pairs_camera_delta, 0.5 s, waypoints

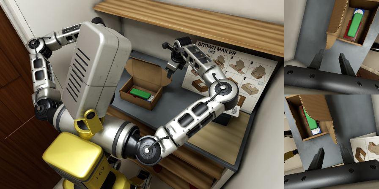R 154 -115 939, -8 46 88, 57 -71 42, 44. L -132 -230 1017, 36 46 81, -40 86 -32, 44. Base. Camera 838, -5 -68 -73

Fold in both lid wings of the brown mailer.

R: position x=+9 y=-12 z=+14 rotation rx=+0.5 ry=-2.3 rz=-2.8 | L: position x=+10 y=-4 z=+57 rotation rx=-11.6 ry=+1.4 rz=+2.5 | base forward=+0 left=+0 turn_left=+0.0
